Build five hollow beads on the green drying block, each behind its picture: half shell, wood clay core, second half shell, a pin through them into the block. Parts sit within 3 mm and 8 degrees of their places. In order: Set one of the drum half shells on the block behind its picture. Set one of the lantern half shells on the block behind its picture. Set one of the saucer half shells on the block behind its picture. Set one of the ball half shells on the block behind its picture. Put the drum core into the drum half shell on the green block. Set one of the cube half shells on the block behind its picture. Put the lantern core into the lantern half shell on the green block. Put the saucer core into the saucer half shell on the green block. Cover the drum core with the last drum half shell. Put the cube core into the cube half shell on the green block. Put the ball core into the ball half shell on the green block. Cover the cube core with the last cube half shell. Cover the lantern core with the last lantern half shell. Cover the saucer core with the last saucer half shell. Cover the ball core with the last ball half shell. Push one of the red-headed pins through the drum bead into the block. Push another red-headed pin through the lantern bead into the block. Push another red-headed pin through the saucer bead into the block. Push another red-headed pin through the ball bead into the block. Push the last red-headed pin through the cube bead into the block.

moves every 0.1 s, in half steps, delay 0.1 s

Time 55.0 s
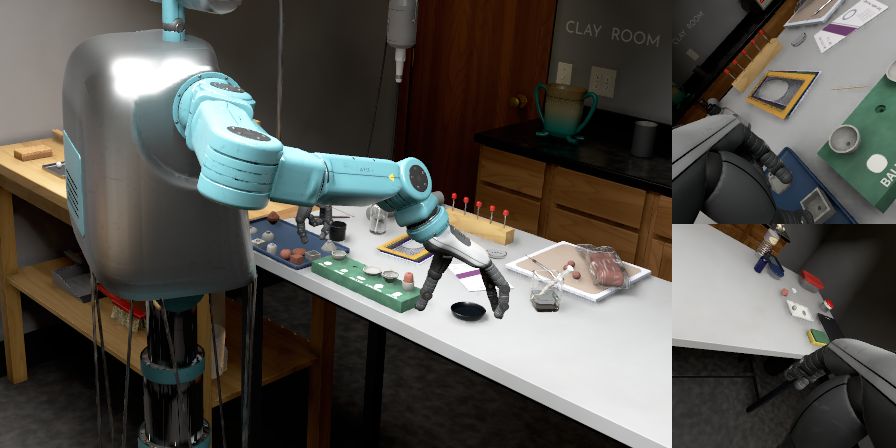C520 R552650570500600500600500499096t515488623i521606624m504606625e472584526 L493690738500600500418500443019t515477624i516430626m506456574e426618776

L502510499
L500520500
L500532500
L500538500
L499532498
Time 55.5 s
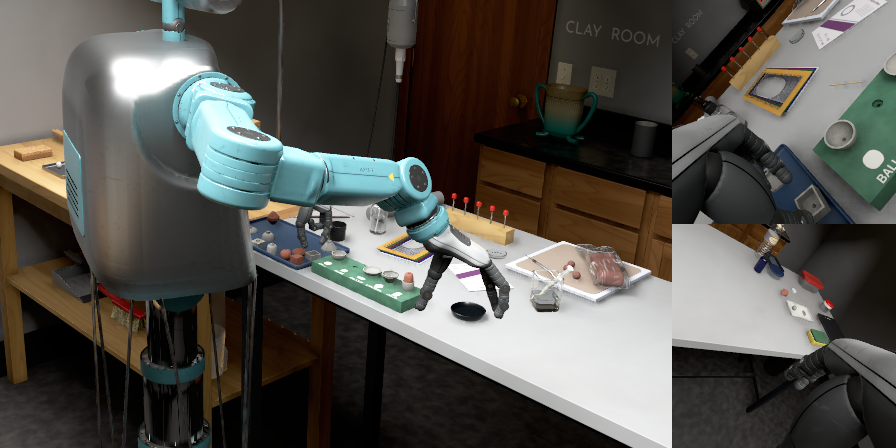C520 R552650570500600500600500499096t515488623i521606624m504606625e472584526 L493695738500600500418500443019t515477624i516430626m506456574e427621775

L500520500
L500510500
hold
hold
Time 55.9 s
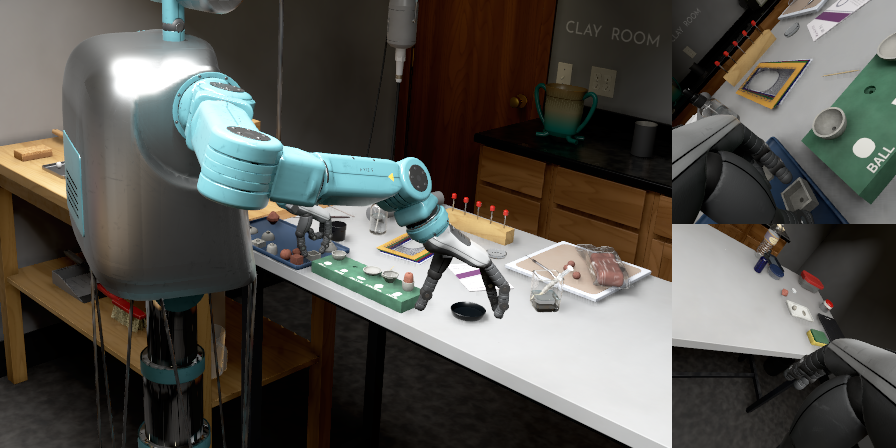C520 R552650570500600500600500499096t515488623i521606624m504606625e472584526 L493698738500600500418500443019t515477624i516430626m506456574e427622774

Lt500497500i500503500
Lt500495500i500505500
Li500505500
Lt500496500i500506500
Lt499500500i500502500
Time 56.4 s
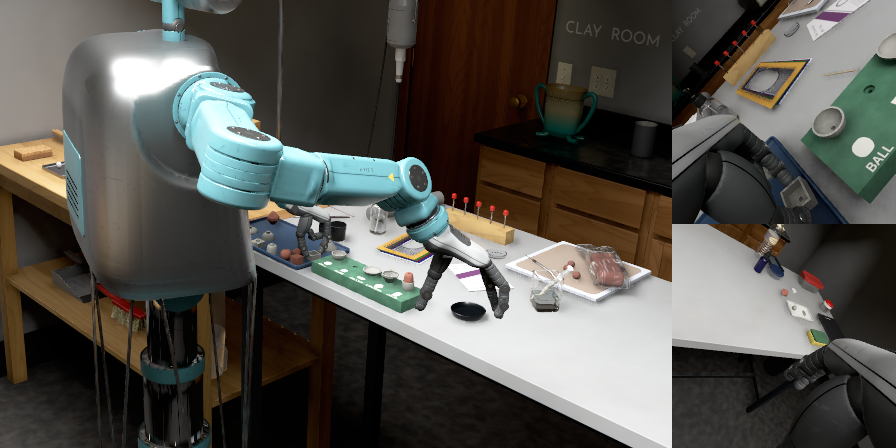C520 R552650570500600500600500499096t515488623i521606624m504606625e472584526 L493698738500600500418500443013t516473624i516434626m506456574e427622774

Lt500498499i500503499m500500499
Lm500500497
L500496500t500495499i500504499
L500488500m500500497
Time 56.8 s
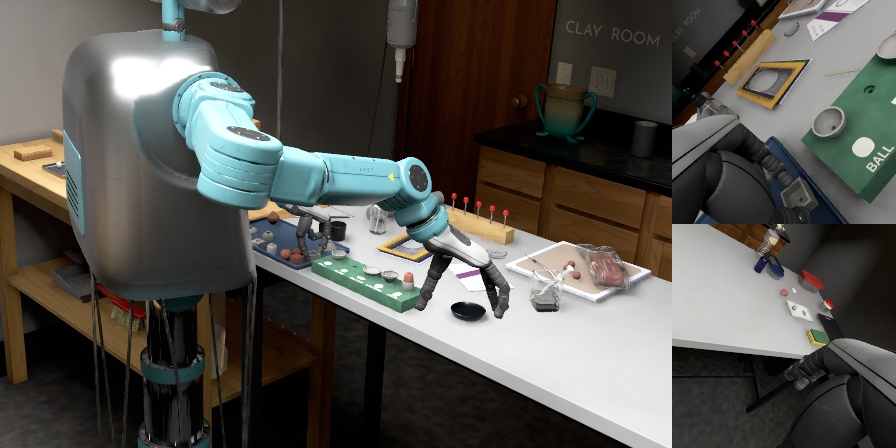C520 R552650570500600500600500499096t515488623i521606624m504606625e472584526 L493698738500600500418500443013t515473624i515435625m507456573e427622774

L503472497498498501500
L509458492498496501500e514482504
L532446475496492501500e537484494
L554446456496490501500e563496478
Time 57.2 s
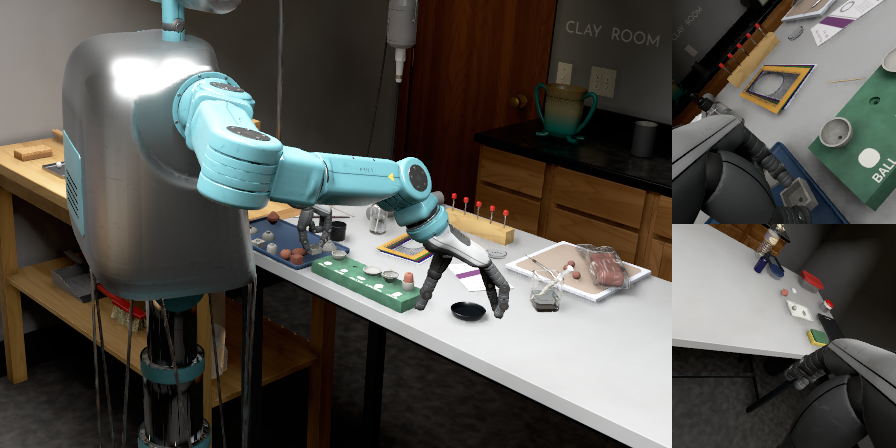C520 R552650570500600500600500499096t515488623i521606624m504606625e472584526 L495692737500600499419499441012t515473624i515435626m507456571e430619775

L573464437496490501500e583510458
L580488431497492503500e589518444
L576508435496492501500e578522438
L562520447496490501500
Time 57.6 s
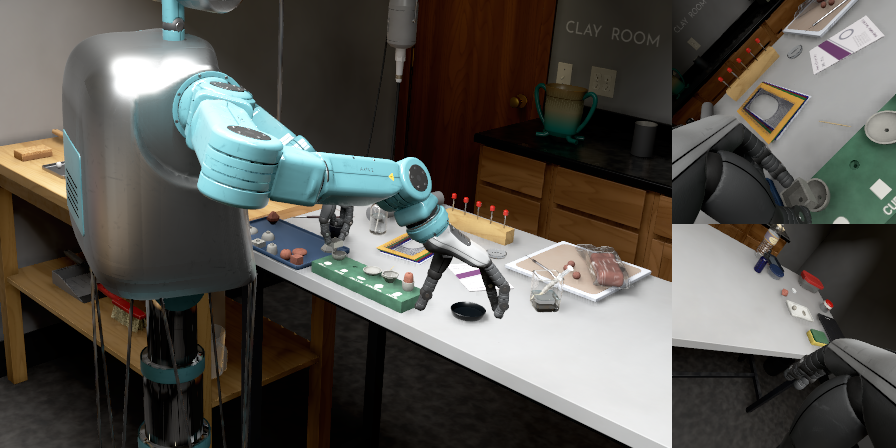C520 R552650570500600500600500499096t515488623i521606624m504606625e472584526 L510686724498600496423496436012t515472624i515435626m507456571e447622764

L539526466496490501500
L518526484496490501500
L506516495
L502506499
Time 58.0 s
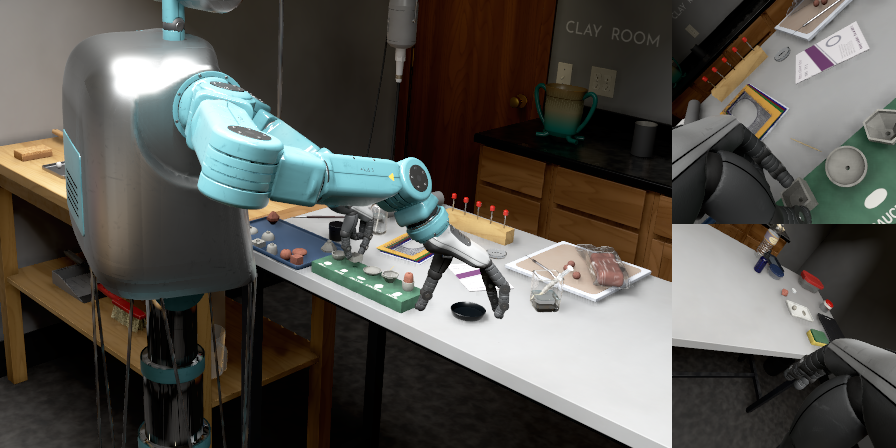C520 R552650570500600500600500499096t515488623i521606624m504606625e472584526 L517691718498600493428493431012t515472624i515435626m507456571e452626758

hold
hold
L498506501499500498500
L500512503496500498500
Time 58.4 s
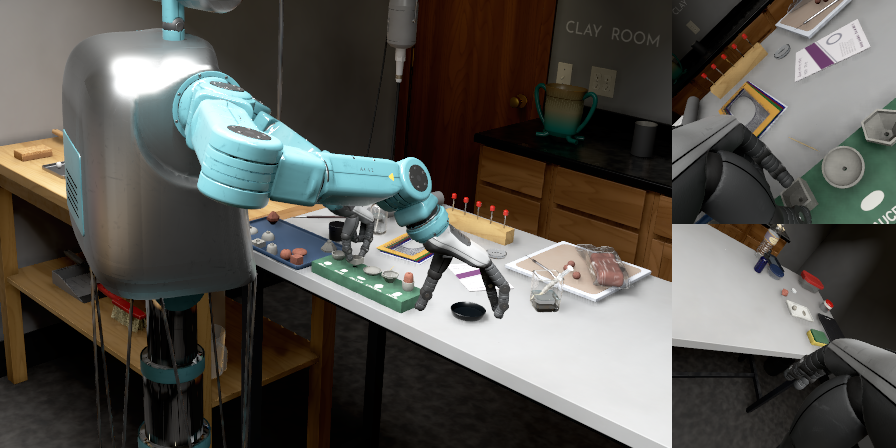C520 R552650570500600500600500499096t515488623i521606624m504606625e472584526 L517692718498600492428493431012t515472624i515435626m507456571e452626758

L501512504
L503506503500500500500
L502504499509500498500
L499504493516500497500t500498500i500503500
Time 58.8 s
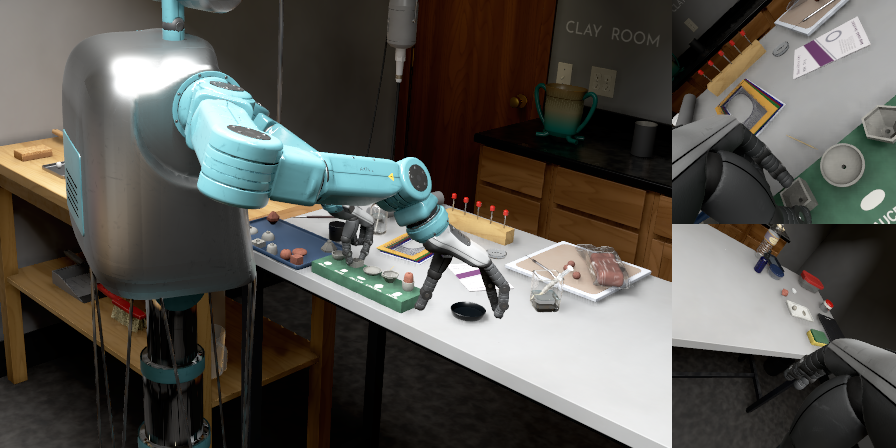C520 R552650570500600500600500499096t515488623i521606624m504606625e472584526 L517693718499600493428494431012t515473624i515435626m507456571e451627757

Lt500499500i500501500
L499500498504500499500t500501500i500499500
Li500498500
Lt500502500i500498500
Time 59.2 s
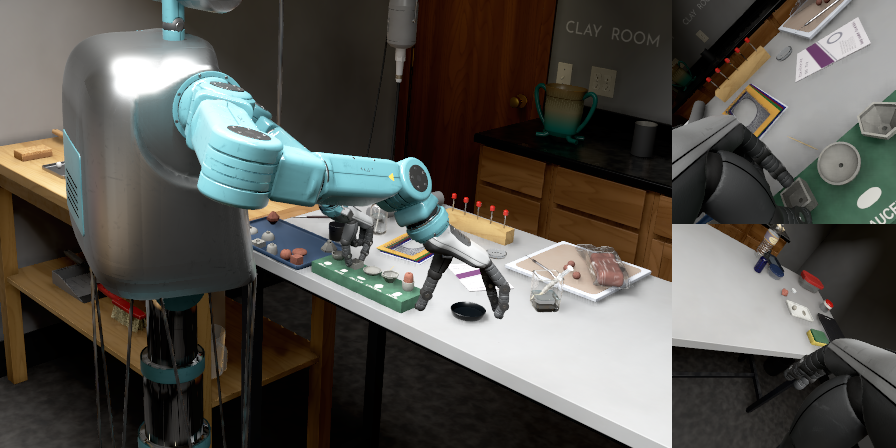C520 R552650570500600500600500499096t515488623i521606624m504606625e472584526 L517694718500600498428499430014t515474624i515434626m507456570e452628756

Lt500503500i500497500
Lt500504500i500495500m500500501
Lt500503500m500500502
hold
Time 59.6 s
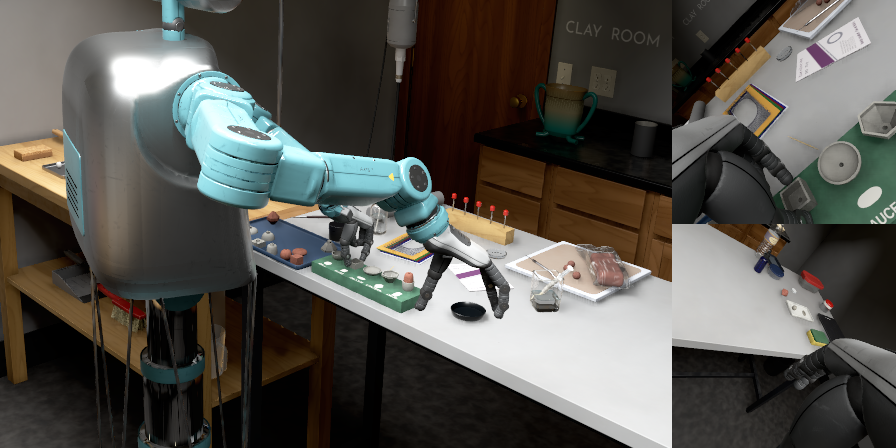C520 R552650570500600500600500499096t515488623i521606624m504606625e472584526 L517694718500600498428499430020t515477624i515429626m507456571e452628756

Lm500500502
hold
Lm500500502
hold
Li500500499
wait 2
L497490505t501501500i500499500
L490480516
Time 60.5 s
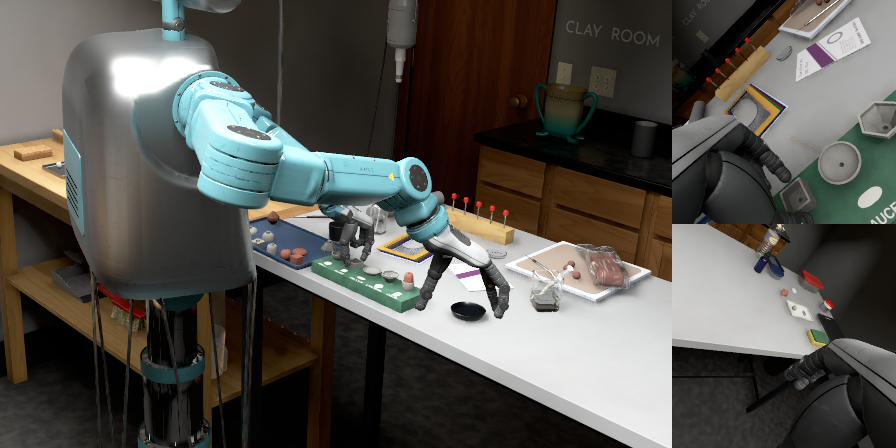C520 R552650570500600500600500499096t515488623i521606624m504606625e472584526 L517694718500600498428499430021t515478624i515428625m507456574e452627756

L476476539t500501500e476480539
L458478562500498500500i500499500e458474555
L447486580e437474562
L441492588500498500500e426472561
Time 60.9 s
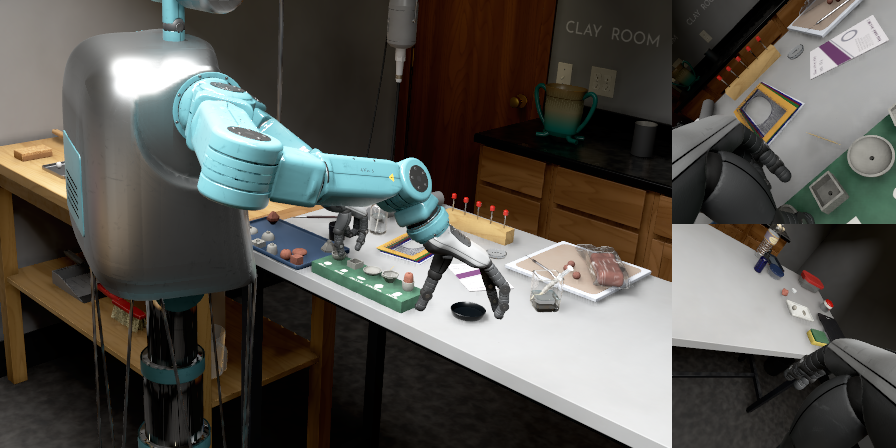C520 R552650570500600501600500499096t515488623i521606624m504606625e472584526 L511689727500600498429499430022t515479624i515428625m507456574e444623766

L439498592501498502500e420470558
L439498592501498502500e417470550
L441500591e414466545
L441500591500498500500e415464536
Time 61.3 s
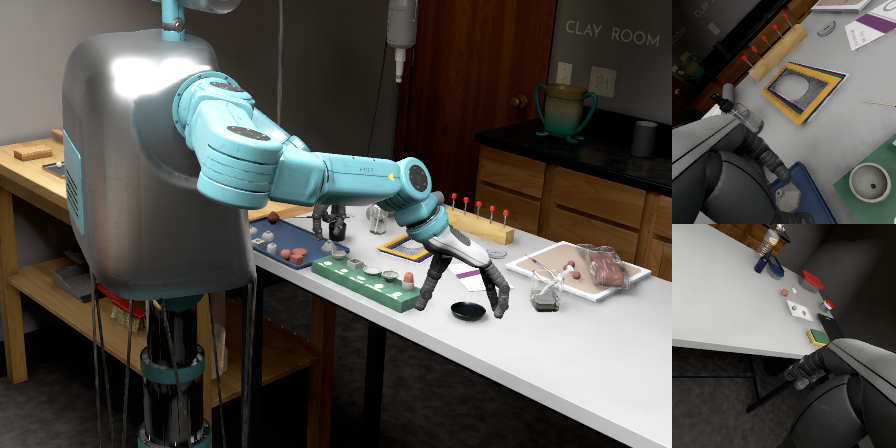C520 R552650570500600501600500499096t515488623i521606624m504606625e472584526 L498688746500600499429499429022t515479624i515427625m507456574e426616777

L439500592500496500500e415462531
L439500592e417460524
L439500592
L439500592503498500500
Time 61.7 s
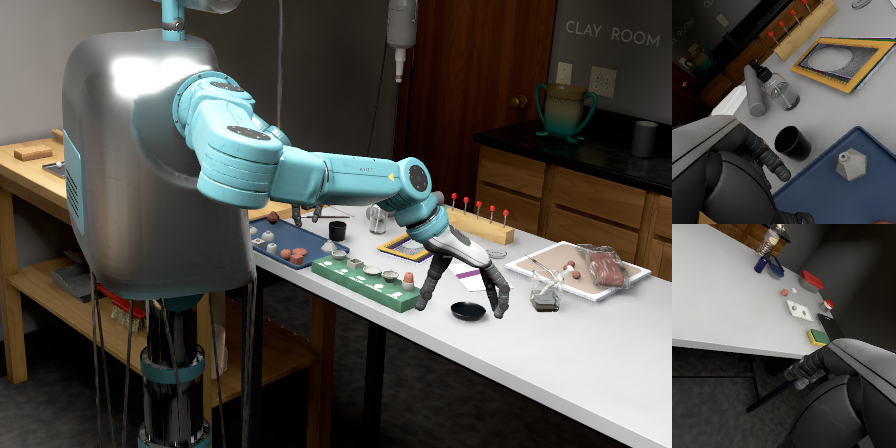C520 R552650570500600501600500499096t515488623i521606624m504606625e472584526 L486688765500600499431499428022t515479624i515427625m507456574e408608783

L439502592
L441502588500498500500
L446502581500498500500
L454502569
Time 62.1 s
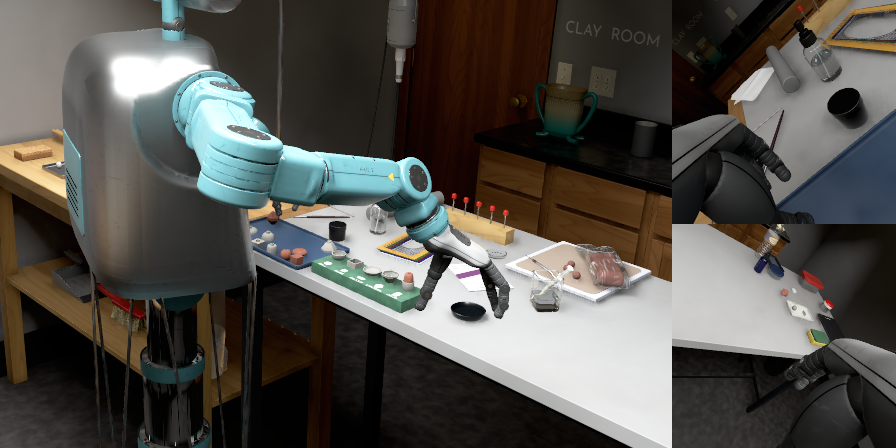C520 R552650570500600501600500499096t515488623i521606624m504606625e472584526 L473689784500600499432500427022t515479624i515427625m507456574e394601783

L468506549501498502500
L481508530501496502500
L493506514
hold
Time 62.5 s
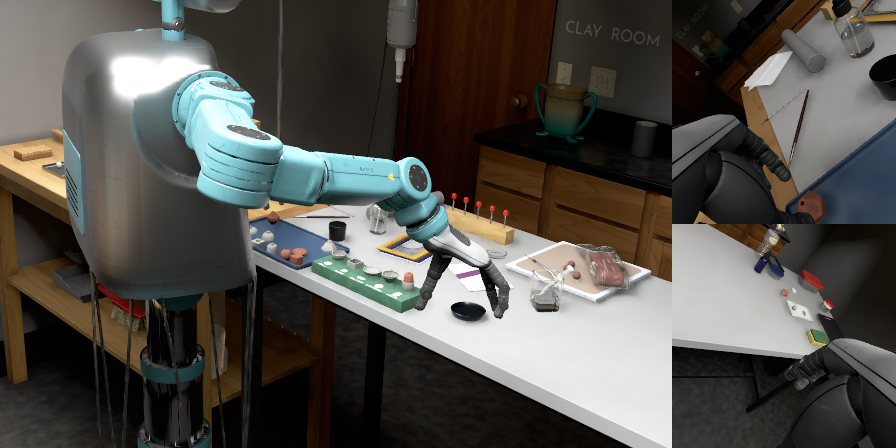C520 R552650570500600500600500499096t515488623i521606624m504606625e472584526 L467690793500600500433500426022t515479624i515427625m507456574e391599783

L500500500
hold
hold
L500508500
L499518498
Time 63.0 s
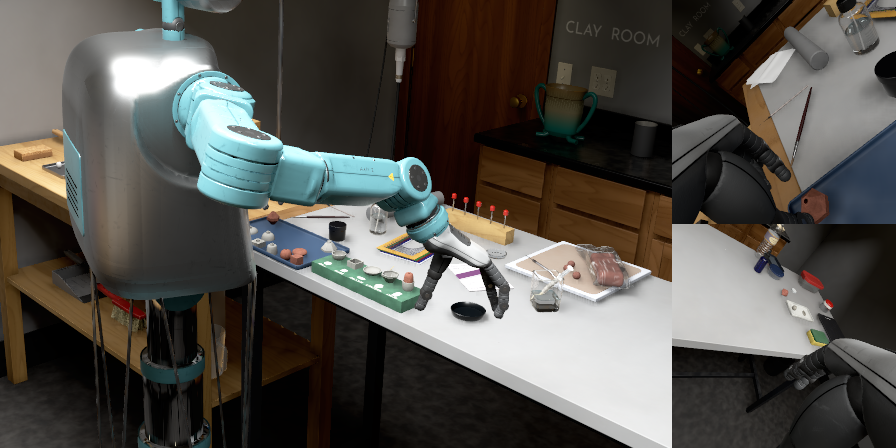C520 R552650570500600500600500499096t515488623i521606624m504606625e472584526 L467690794500600500433500426022t515479624i515427625m507456574e391599783

L500530497
L500534500
L500530500
L500518500
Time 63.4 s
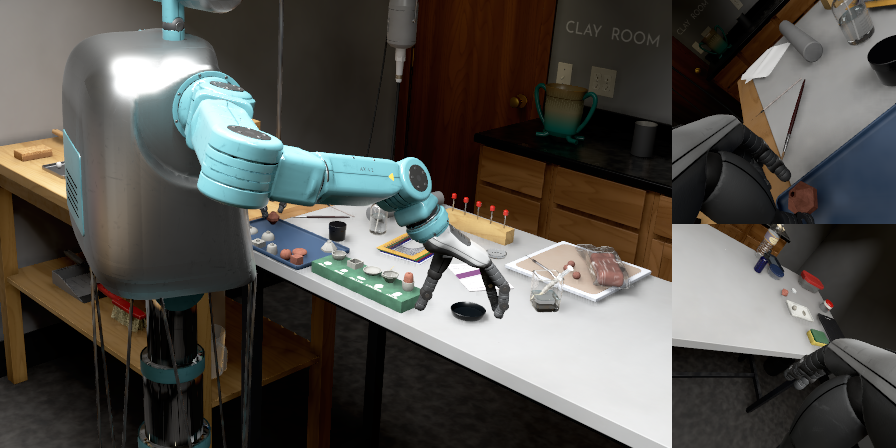C520 R552650570500600500600500499096t515488623i521606624m504606625e472584526 L467696793500600500433500426022t515479624i515427625m507456574e394602783

L500510500
hold
L500500500
Lt500497500i500502500
Lt500495500i500504500
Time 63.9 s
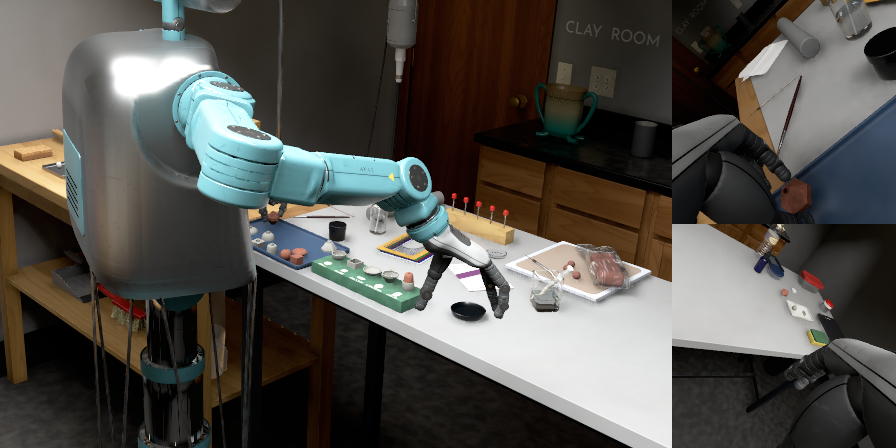C520 R552650570500600500600500499096t515488623i521606624m504606625e472584526 L467698793500600500433500426022t515478624i515427625m507456574e394603783

Lt500495500
Lt500495500i500504500
Lt500496500i500504500
Lt500496500i500504500
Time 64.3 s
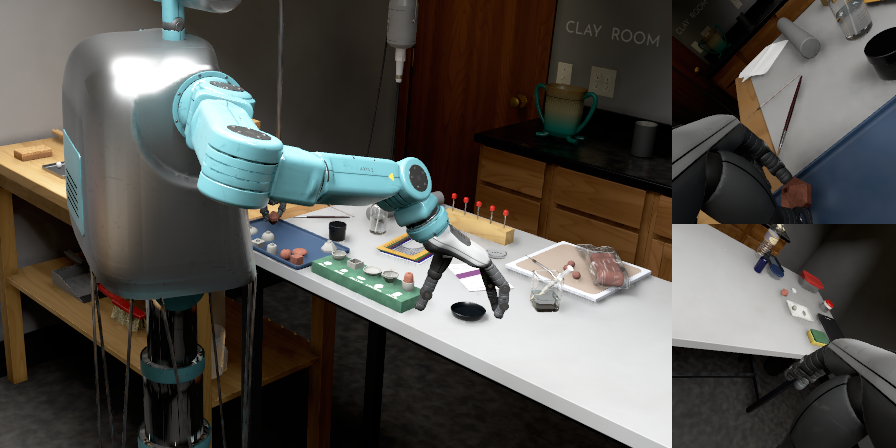C520 R552650570500600500600500499096t515488623i521606624m504606625e472584526 L467698793500600500433500426014t515473625i515432625m507456574e394603783

Lt500498499i500502499m500500499
Lm500500498
Lm500500497
L500496500i500501500
L502488499
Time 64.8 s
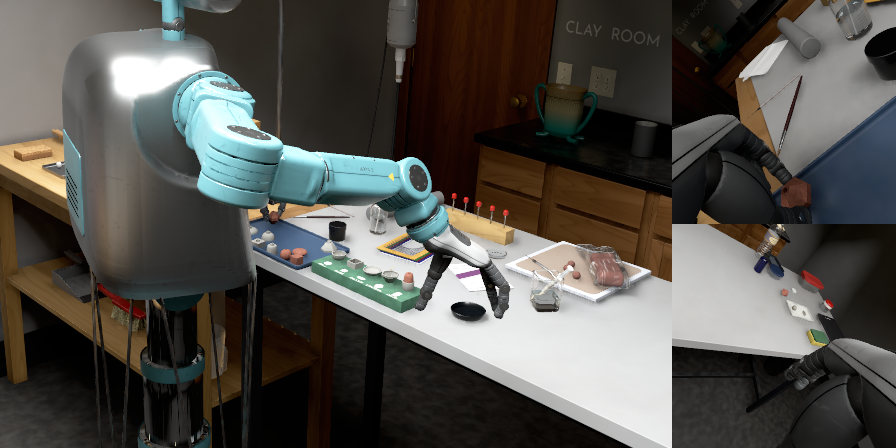C520 R552650570500600500600500499096t515488623i521606624m504606625e472584526 L467698793500600500433500426014t515473624i515432625m507456572e394603783

L505474496
L508460488
L524452466500502500500
L543450439
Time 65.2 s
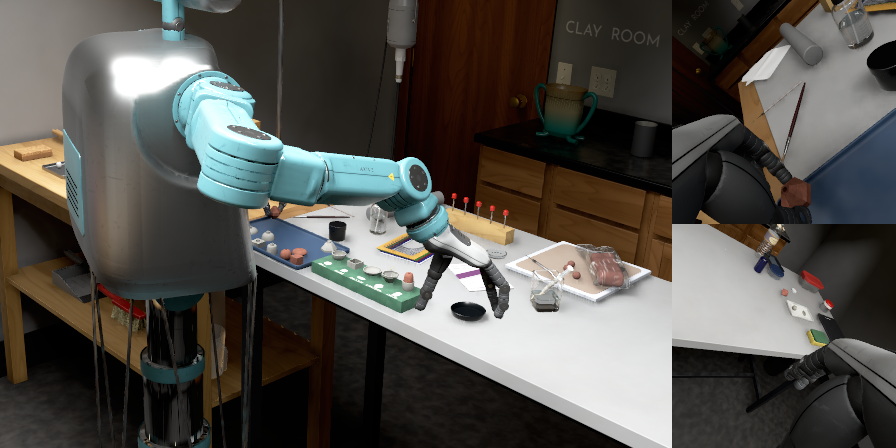C520 R552650570500600500600500499096t515488623i521606624m504606625e472584526 L468691792500600500433500426014t515473624i515431625m507456571e393600783

L558464421e545512506
L565480413e565522505
L566490411500502500500
L565496410
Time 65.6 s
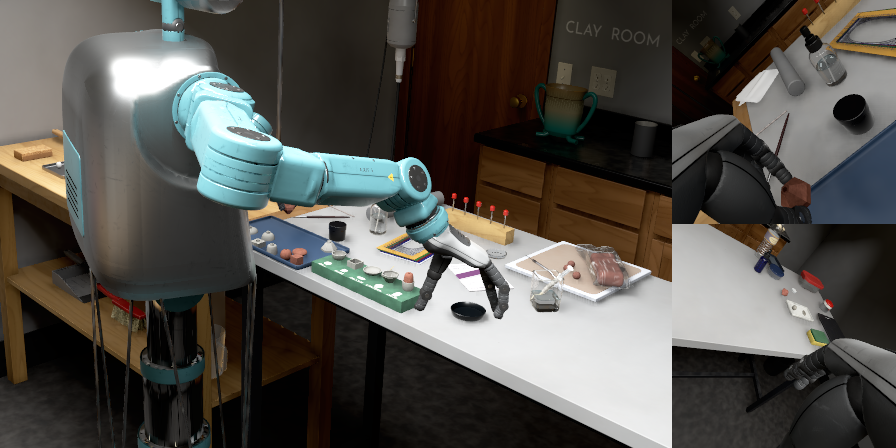C520 R552650570500600500600500499096t515488623i521606624m504606625e472584526 L480685775500600500432500426014t515473624i515431625m507456571e405605783

L565500407
L565502407500502500500
L566502409e594536472
L566500409e596530465
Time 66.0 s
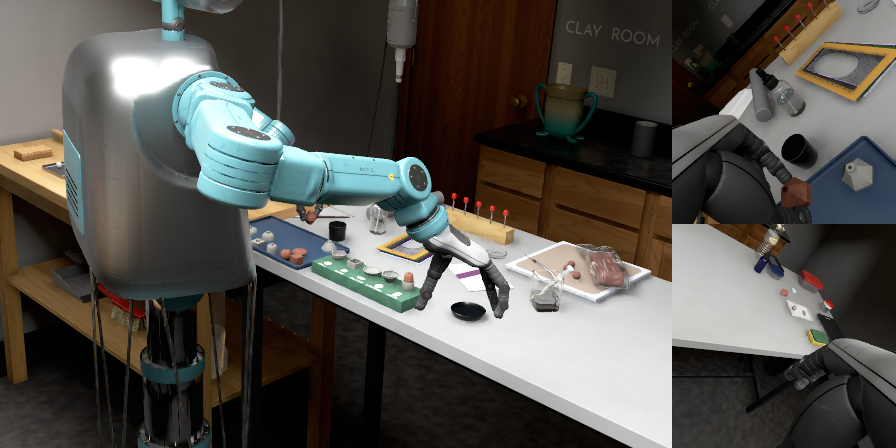C520 R552650570500600500600500499096t515488623i521606624m504606625e472584526 L494685756500600500431500427014t515473624i515431625m507456571e423614779

L566498409e594532456
L566500409500502500500e590530449
L566500409e588526443
L566500409499502498500e583522437
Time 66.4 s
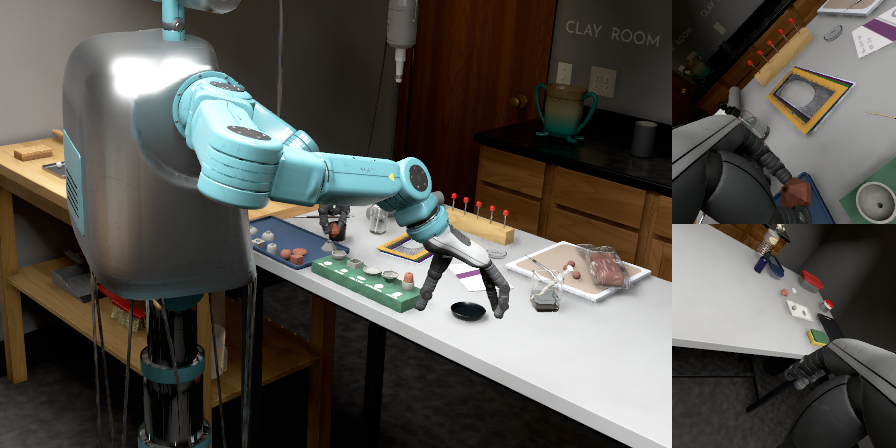C520 R552650570500600500600500499096t515488623i521606624m504606625e472584526 L508685737500600501431500428014t515473624i515431625m507456571e443620768

L565500410e578520431
L565500410500502500500e574516423
L565500410500502500500e571514417
L565502410e563510414
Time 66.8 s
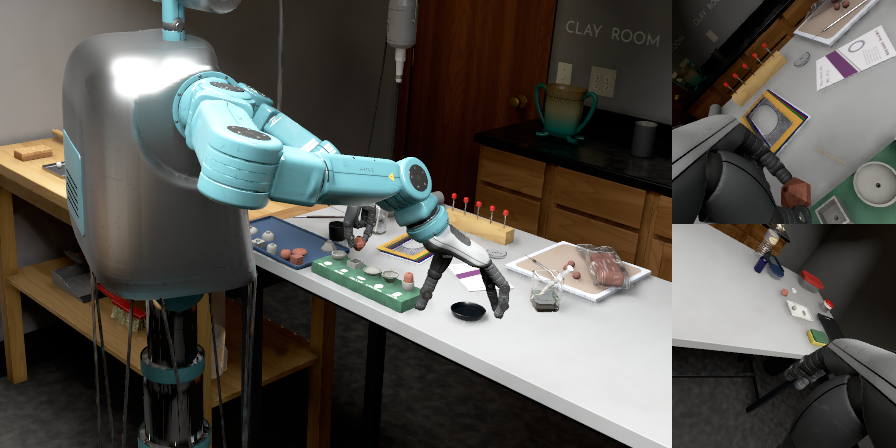C520 R552650570500600500600500499096t515488623i521606624m504606625e472584526 L521685718500600500430500429014t515473624i515431625m507456571e459623753

L559504418e553506417
L548504430500502500500e542502427
L534506450
L522506470
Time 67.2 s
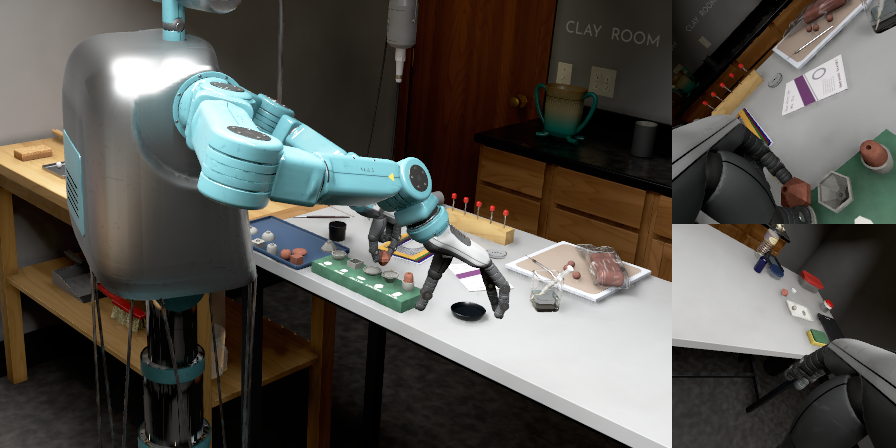C520 R552650570500600500600500499096t515488623i521606624m504606625e472584526 L533685702499600500429500429014t515473624i515431625m507456571e468624737

L511504488
hold
L500500500
hold
hold
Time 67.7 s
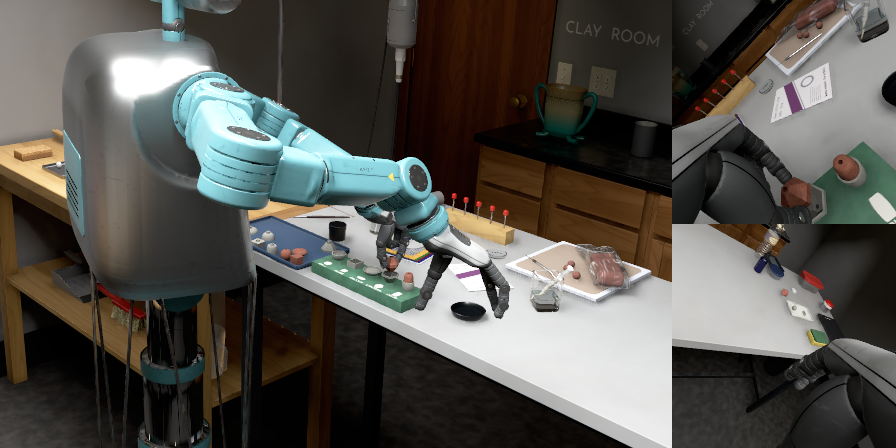C520 R552650570500600500600500499096t515488623i521606624m504606625e472584526 L535686699500600500429500429014t515473624i515431625m507456571e469624735

L499508498
L497516497502500499500
L497520497
L499518498502502499500
L500514500
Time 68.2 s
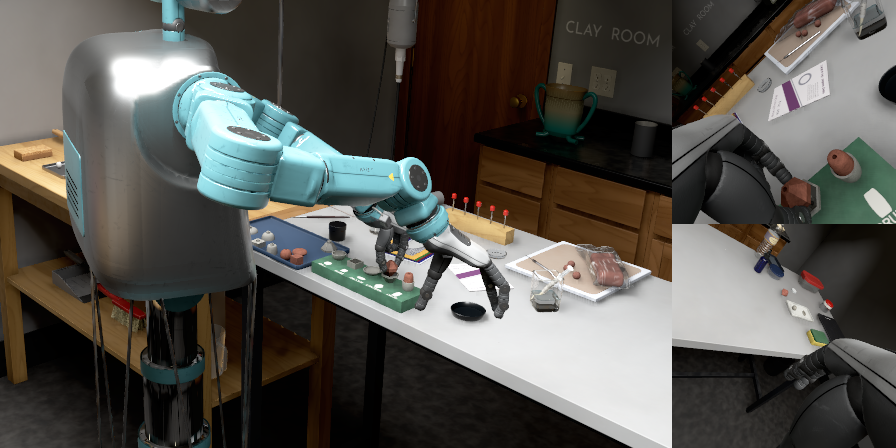C520 R552650570500600500600500499096t515488623i521606624m504606625e472584526 L535689699500600501429501429014t515473624i515431625m507456571e468626734

L500510500502500499500t499499500m500500499
Lt500499500i500501500
Lt500501500i500499500m500500501
Lt500501500i500498500m500500501
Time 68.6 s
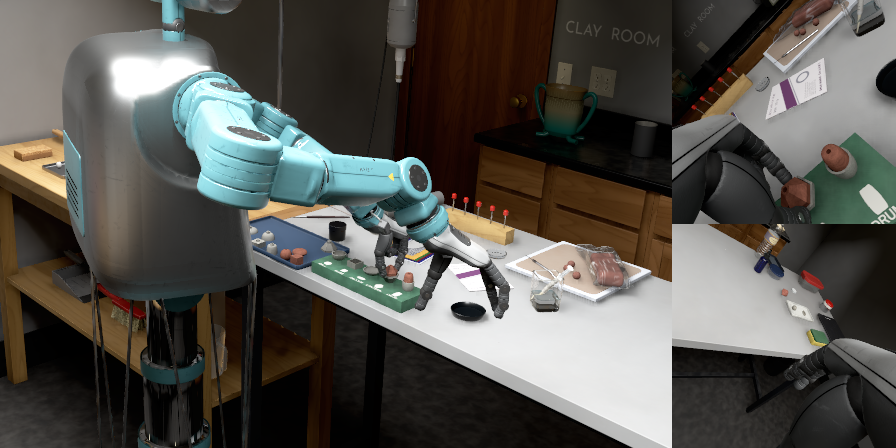C520 R552650570500600500600500499096t515488623i521606624m504606625e472584526 L535691699501600502429502430014t515473624i515431625m507456571e468627733

Lt500502500i500498500
Lt500503500i500497500
Lt500504500i500498500m500500501
Lt500504500m500500502
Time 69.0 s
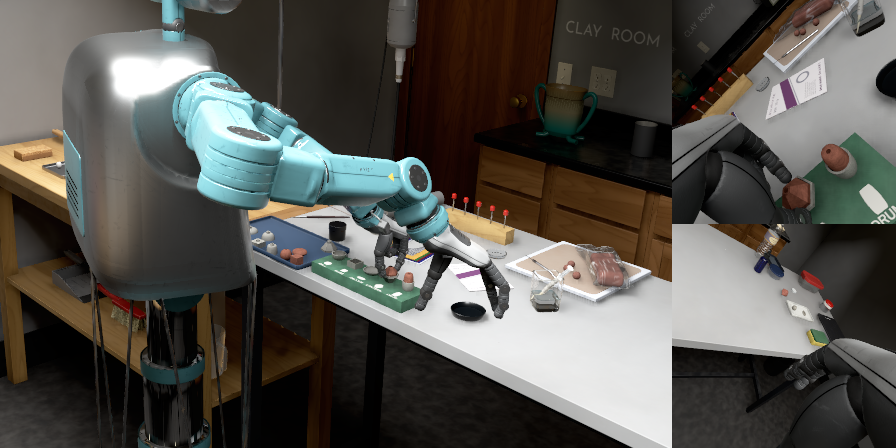C520 R552650570500600500600500499096t515488623i521606624m504606625e472584526 L535691699501600502429502430018t515475624i515428625m507456572e468627733

hold
hold
hold
L495494507500504500500t501504500i500497500m499500501
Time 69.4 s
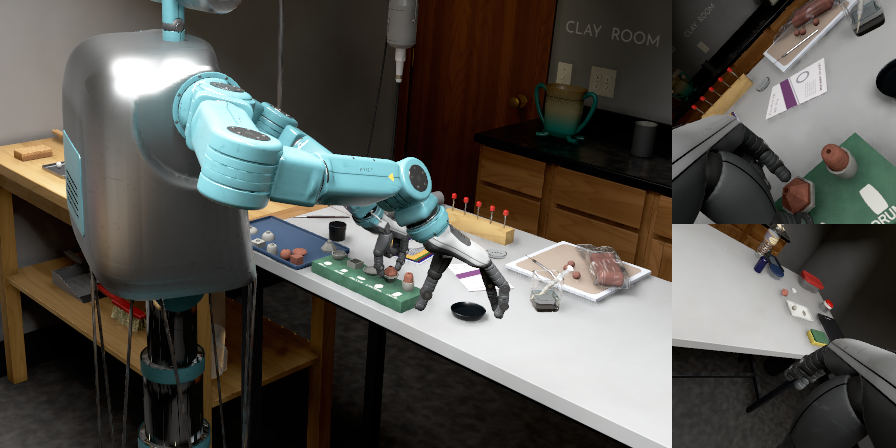C520 R552650570500600500600500499096t515488623i521606624m504606625e472584526 L535691699501600502429502430022t515478624i515428625m507456573e468627733

L485488516500510500500
L463488534500518500500t500503500
L445492553500524500500e459486588
L431494564498526501500e444480601
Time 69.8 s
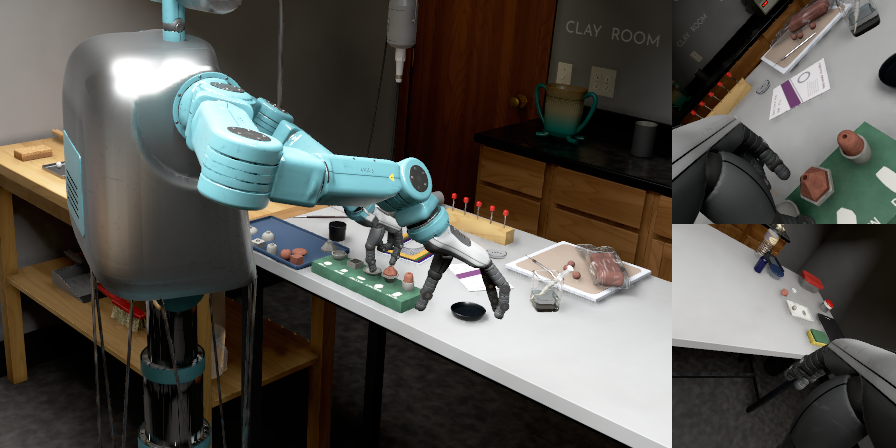C520 R552650570500600501600500499096t515488623i521606624m504606625e472584526 L528689705501600502421502438026t515482624i515425625m506456574e463625746

L425496570498528501500e431478601
L421500573498528501500e419478596
L421500573498528501500e413472588
L421500573500528500500e408468580
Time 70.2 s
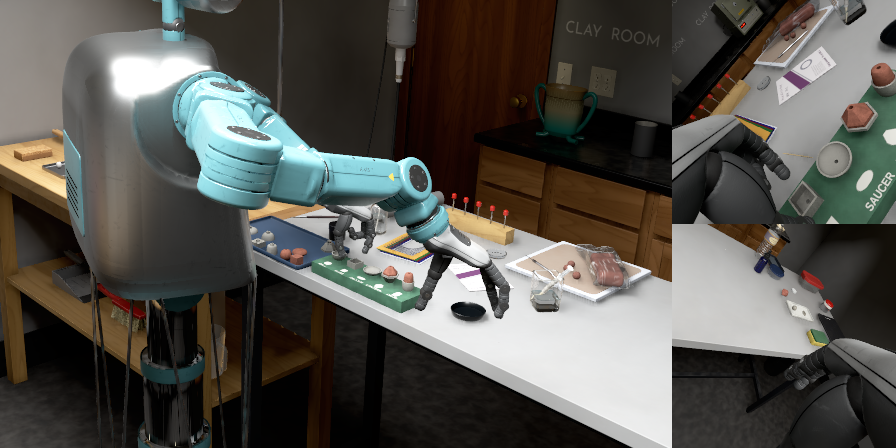C520 R552650570500600501600500499096t515488623i521606624m504606625e472584526 L512688720501600501410501456027t515482624i515425625m506456574e447620766

L424500574501528502500e404462572
L424500574500526503500e398460562
L425500572498526501500e396458550
L430504563498528501500e402458539
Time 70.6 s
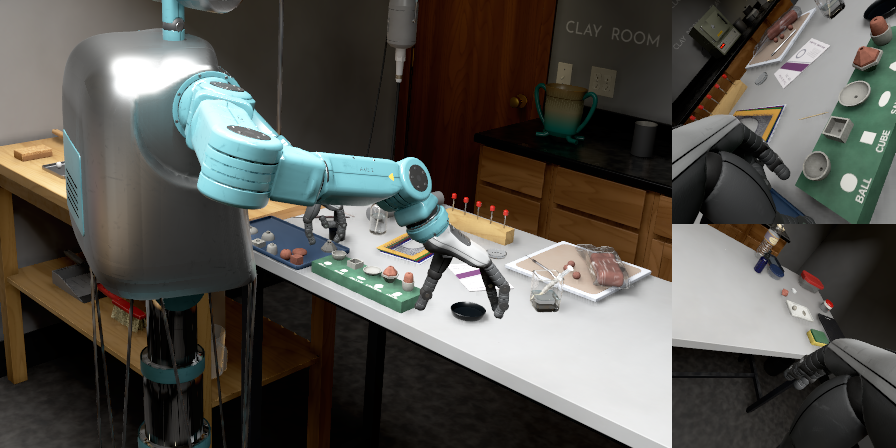C520 R552650570500600501600500499096t515488623i521606624m504606625e472584526 L495688735501600501403501474027t515482624i515425625m506456574e425612779

L441506554498528501500e420460527
L460506540498528501500e442470516
L477506525500526500500
L489504512500516500500
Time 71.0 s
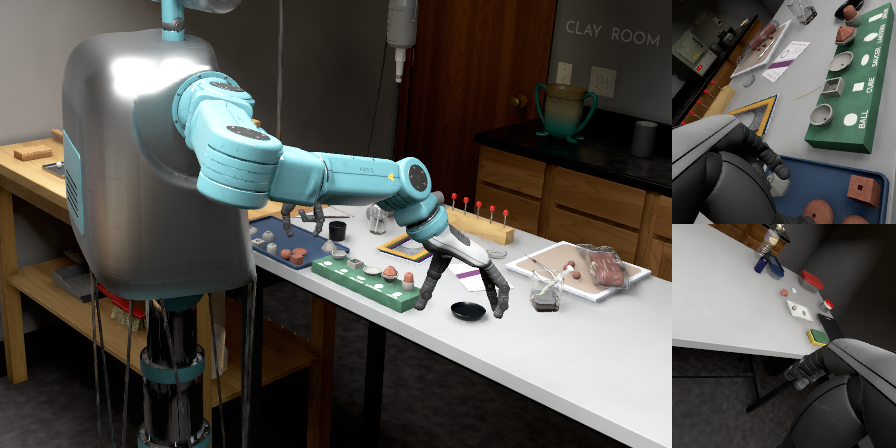C520 R552650570500600501600500499096t515488623i521606624m504606625e472584526 L486689744500600500400500494027t515482624i515425625m506456574e412606783

hold
hold
L500512500
L499526498
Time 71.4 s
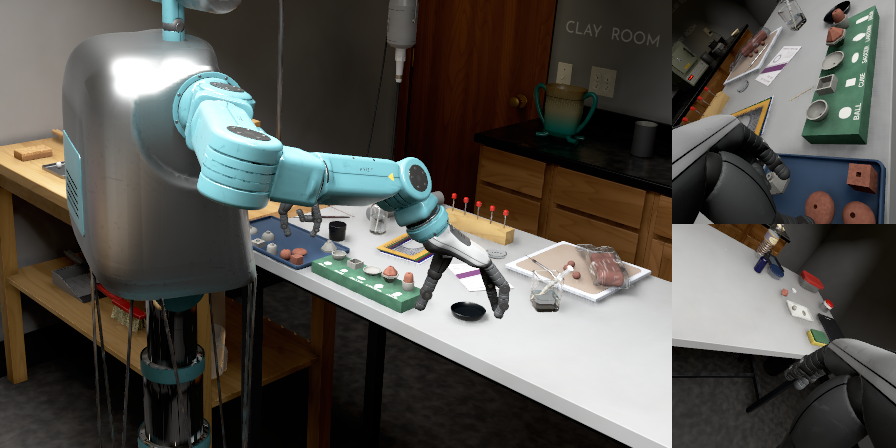C520 R552650570500600500600500499096t515488623i521606624m504606625e472584526 L486690744500600500400500496027t515482624i515425625m506456574e411605783

L499542498
L500548500
L500540500
L500526500
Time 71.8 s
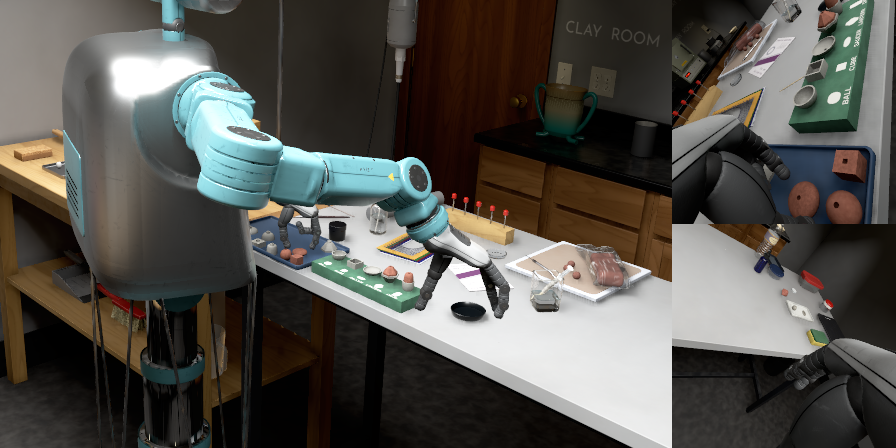C520 R552650570500600500600500499096t515488623i521606624m504606625e472584526 L485699744500600500400500496027t515482624i515425625m506456574e413610782

L500514500501500502500
hold
hold
Lt500497500i500502500
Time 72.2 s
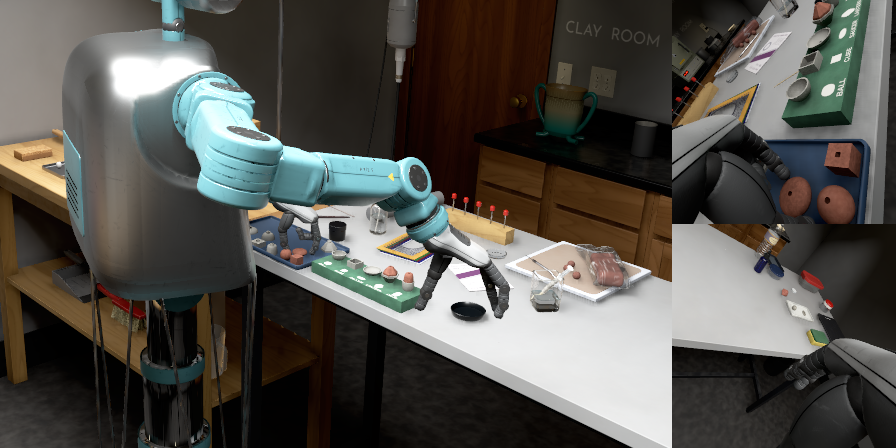C520 R552650570500600500600500499096t515488623i521606624m504606625e472584526 L485701744500600500400500496026t515481624i515425625m506456574e414611781

Lt500495500i500504500
hold
Lt500496500i500505500
Lt500497500i500505500
Lt500497500i500505500
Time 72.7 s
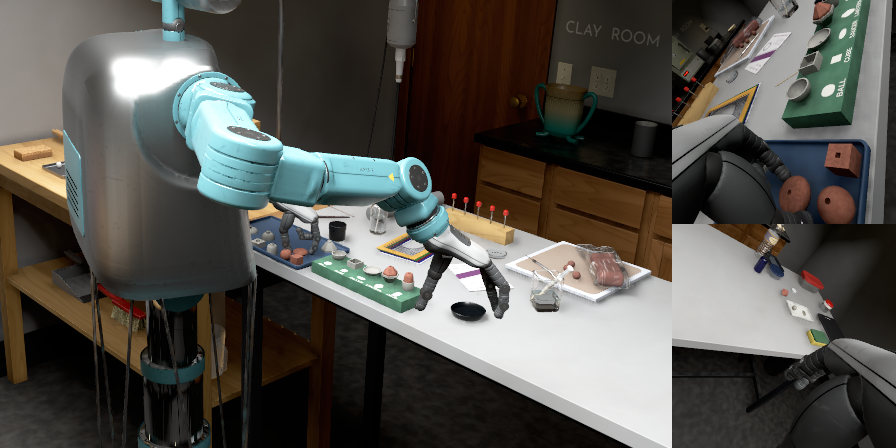C520 R552650570500600500600500499096t515488623i521606624m504606625e472584526 L486701744500600500400500496020t515476624i515427626m506456574e414611781

Lt500497500i500506500
Lt500501500i500502499
Lt500499500i500504499m500500499
L498498501m500500498
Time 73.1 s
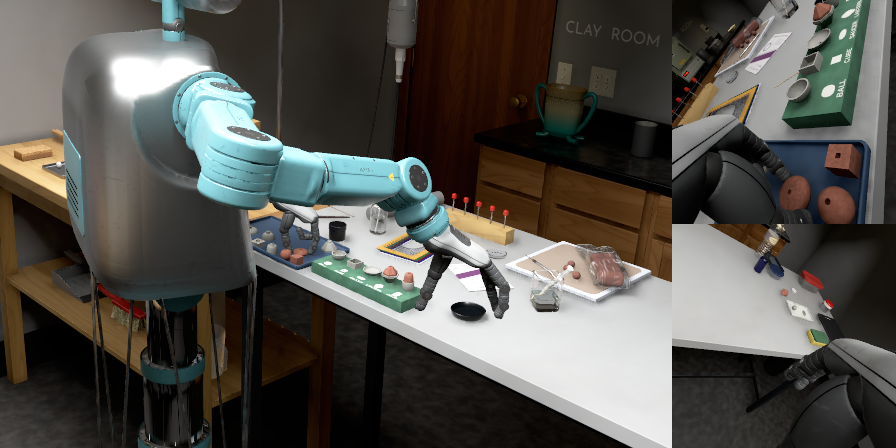C520 R552650570500600500600500499096t515488623i521606624m504606625e472584526 L485701744500600500400500496019t515476624i515428625m506456574e414611781

L500490500t500497500i500504500m500500497
L505476496500498500500
L511462491500494500500m500500498
L530454474500488500500e528490499
